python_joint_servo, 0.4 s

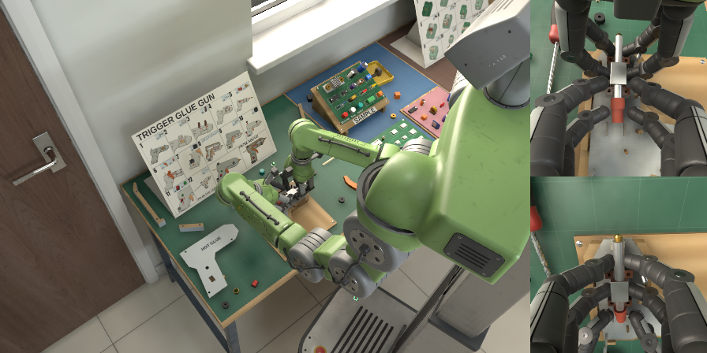R joints -14 -23 58 57 38 -109 -116, 438 -98 786, 1 5 -100, -97 26 1, 5, tips 18 -10 146, 18 11 146, -18 16 146, -18 -14 146. L joints -10 6 22 57 79 -112 32, 452 -43 798, -22 -65 -73, -96 26 5, 21, tips 18 18 147, 18 -18 147, -18 -18 146, -18 18 146. Torso joints 755. Base. Camera 14 621 2009, 35 -46 -81, -80 -60 0
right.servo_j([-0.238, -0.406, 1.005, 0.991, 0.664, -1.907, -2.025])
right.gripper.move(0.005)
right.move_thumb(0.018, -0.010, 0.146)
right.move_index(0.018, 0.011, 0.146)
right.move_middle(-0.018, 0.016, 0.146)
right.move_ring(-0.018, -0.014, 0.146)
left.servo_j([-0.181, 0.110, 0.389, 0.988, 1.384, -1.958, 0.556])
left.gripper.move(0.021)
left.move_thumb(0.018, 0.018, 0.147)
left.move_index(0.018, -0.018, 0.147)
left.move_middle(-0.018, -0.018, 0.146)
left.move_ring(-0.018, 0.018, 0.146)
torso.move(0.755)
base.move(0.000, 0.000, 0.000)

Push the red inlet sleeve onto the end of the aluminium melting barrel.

right.servo_j([-0.239, -0.404, 1.004, 0.989, 0.663, -1.906, -2.024])
right.gripper.move(0.000)
right.move_thumb(0.017, 0.006, 0.138)
right.move_index(0.019, -0.013, 0.134)
right.move_middle(-0.017, -0.010, 0.133)
right.move_ring(-0.017, 0.012, 0.133)
left.servo_j([-0.182, 0.116, 0.379, 0.980, 1.376, -1.942, 0.540])
left.gripper.move(0.008)
left.move_thumb(0.018, 0.012, 0.147)
left.move_index(0.018, -0.012, 0.147)
left.move_middle(-0.018, -0.014, 0.146)
left.move_ring(-0.018, 0.014, 0.146)
